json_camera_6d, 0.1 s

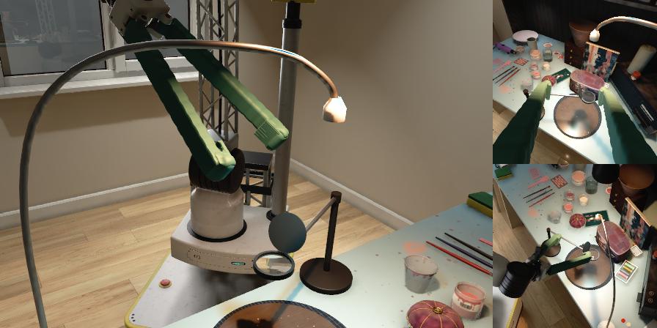R 3 -24 641, 62 78 -13, -55 31 -77, 130. Camera 558, 3 -92 -39
{"arm": {"position": [0.003, -0.024, 0.641], "rotation": [0.559, -0.550, -0.620, -0.553, 0.310, -0.773], "gripper": 0.130}}

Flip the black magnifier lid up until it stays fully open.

{"done": true}
